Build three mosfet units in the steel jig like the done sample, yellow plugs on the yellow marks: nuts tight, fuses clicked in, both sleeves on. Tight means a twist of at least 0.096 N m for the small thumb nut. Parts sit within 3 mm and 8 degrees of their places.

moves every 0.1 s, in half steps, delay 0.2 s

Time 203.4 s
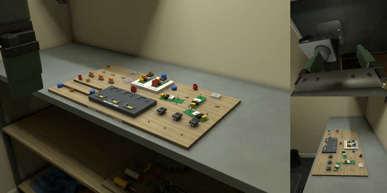C525 R454538335501600500581499442094e370489322

hold
B503500500
B512500500
B524500500
B535500499
B545500499
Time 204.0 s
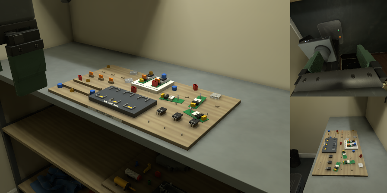C525 R457538339501600500581499442094e373489326

B553500499
B558500499
B562500499
B564500499
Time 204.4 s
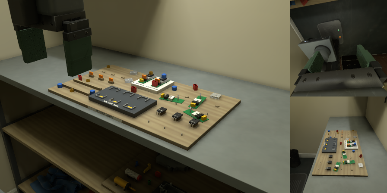C525 R470538357501600500581500441094e386489345

B564500499
B560500499
B555500499
B548500499
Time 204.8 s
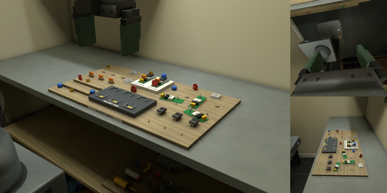C525 R487538380501600500581500441094e403489367

B538500499
B527500500
B516500500
hold
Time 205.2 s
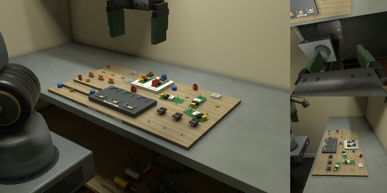C525 R498538394501600500581500441094e413489381

hold
hold
hold
R508512508500492500500
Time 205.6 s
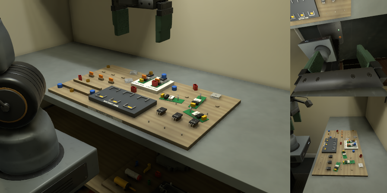C525 R498538394501600500581499441094e414489382

R517526516500482500500
R532550532500466500500
R546570543500452500460
R553582550500446500460
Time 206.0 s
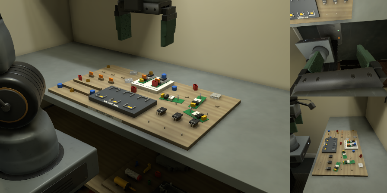C525 R502544398501600500588499453094e419488383

R554584553500446500460
R554584553500446498500
R556586551502448498460
R556586553502448498460
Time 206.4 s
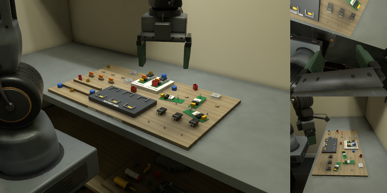C525 R514563410500600500600500493082e436487386

R554586553500448498460
R554584553500450498466
R554584551500452500500
R551576548500456500500
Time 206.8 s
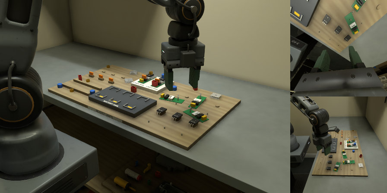C525 R526582422501600500595499531046e456492394

R544564542502462498500
R531544527502472498500
R519528516500484498500
R508512508500492498500
